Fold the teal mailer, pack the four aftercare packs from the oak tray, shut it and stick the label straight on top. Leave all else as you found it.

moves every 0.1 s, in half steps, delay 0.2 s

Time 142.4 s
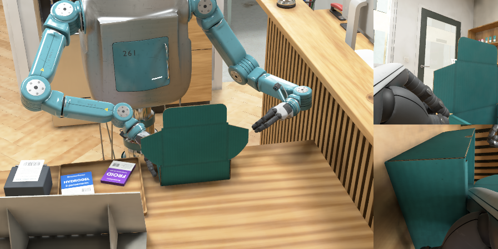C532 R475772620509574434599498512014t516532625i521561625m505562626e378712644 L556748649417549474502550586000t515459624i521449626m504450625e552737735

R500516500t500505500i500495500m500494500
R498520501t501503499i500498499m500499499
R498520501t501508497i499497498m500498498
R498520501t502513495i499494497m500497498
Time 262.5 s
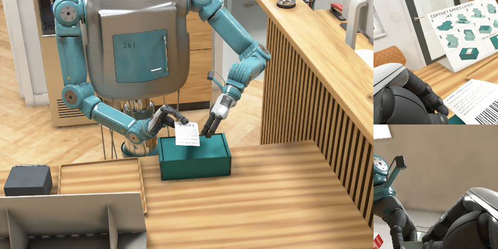C532 R496742648583500444494401491000t514540624i520548625m505553625e398747708 L513744634452587489510518598000t515457624i521447625m504449625e561722730

hold
hold
L497500499
hold
hold
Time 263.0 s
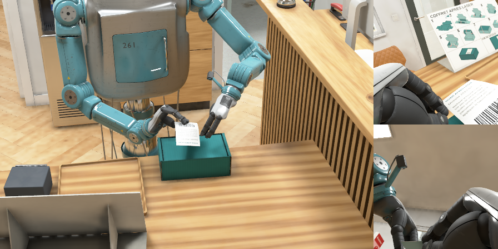C532 R496742648583501444494401490000t515540624i521548625m505553625e398747708 L512744634451587489510518598000t515457624i521447625m504449625e561722730

hold
R498512496514500497500
R498524494529500491500 L497500499
R497528499532500489500 L482500492
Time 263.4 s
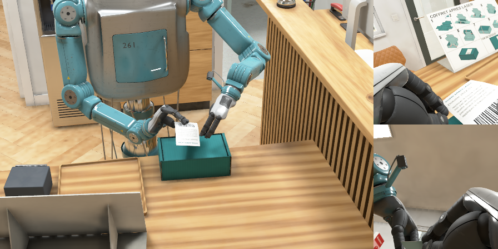C532 R496743647583502444493401487000t515540624i521548625m505553625e398747709 L512744634451587489510518598000t515457624i521447625m504449625e561722730

R498526501529502491500 L464502486
R499522503519502494500 L456508483
R500518504510502498500 L458514487
R500516506506500500500 L459522491
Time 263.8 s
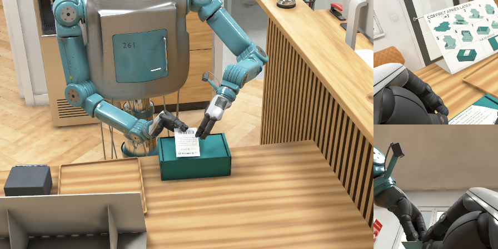C532 R495749647583508444487406467000t515540624i521548625m505553625e400748714 L506744631451587489510518598000t515457624i521447625m504449625e557723727

R500514506504500500500t505516494i499496497m500495498 L465530493
R500508504503500501500 L474540495
L482542499t501496499i500503499
L491532499
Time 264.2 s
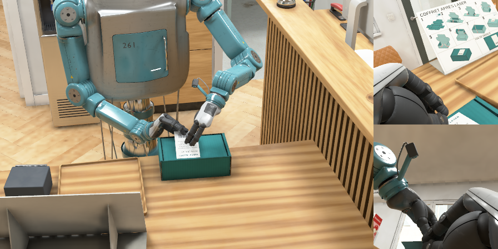C532 R495752649582510444487408464000t515540624i520549625m505553625e400748715 L499751630452587489510518598000t515457624i521447625m504449625e552727725

L497520499
L500516500
Rt504512496i500496498m500497498 L500514500
Rt501504499i500499500m500499500 L500510500
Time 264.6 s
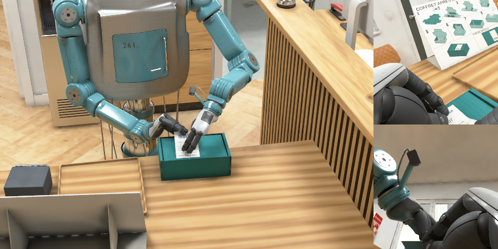C532 R495752649582510444487408464000t515540624i520549625m505552625e400748715 L497756630451587488510518598000t515456624i522447625m504449625e551729725

Rt500499500i500501500m500501500
Rt500499500i500501501m500502500 L501508502
Rt500498500i500502501m500502500
Rt500498500i500504501m500503500
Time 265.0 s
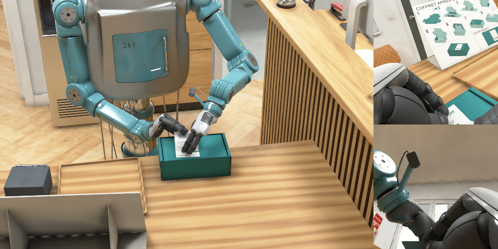C532 R495752649582510444487408464000t515538624i520549625m505553625e400748715 L497756629451587488510519598000t515456624i522447625m504450624e550729725

Rt500494500i499507500m500506500 Lt500497499
Rt501492500i500508499m500506500
Rt501492500i501510500
Rt501493500i501507500
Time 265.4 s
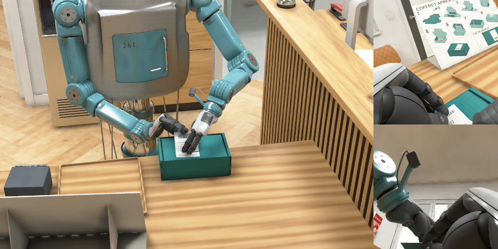C532 R495752649582510444487408464008t514533624i520554625m505559625e400748715 L497756629451587488510519598000t515456624i522447625m504450624e550729725

hold
hold
hold
R496500506t501499501m500501500
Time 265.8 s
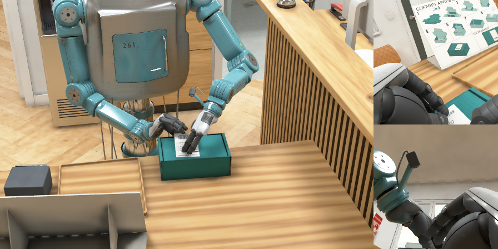C532 R495752649582510444487408464018t515528624i521561625m505561625e400748715 L497756629451587488510519598000t515456624i522447625m504450624e550729725

R492498512
R490496517t501501501
R488498518t500504500 L501506502
R488498518t500505500 L500498504
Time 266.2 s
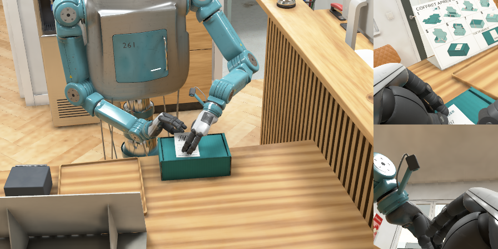C532 R494751651582510444487408464020t515527625i521561625m505562625e398748718 L497756629451587488510519598000t515456624i522447625m504450624e550729725

R485496517t499500500i500505500m500504501 L499490509
R466488518t500493500i500510500m500510501 L496490528i499503500
R445480518t500486500i500515500m500515500 L496496543
R432478514t500487500i500513500m500514500 L496510534
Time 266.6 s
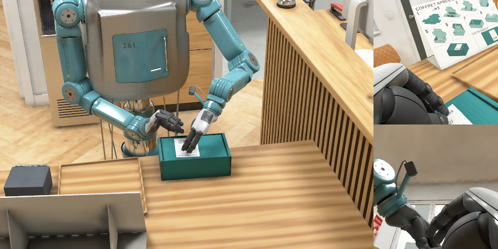C532 R489750655582510444487408464023t515528625i521566625m504566626e393749722 L497755632452587489510518598000t515456624i522447625m504449625e552729727

R429480507 L499518513
R429482501 L499514503
R428484497
R429484496 L500498504
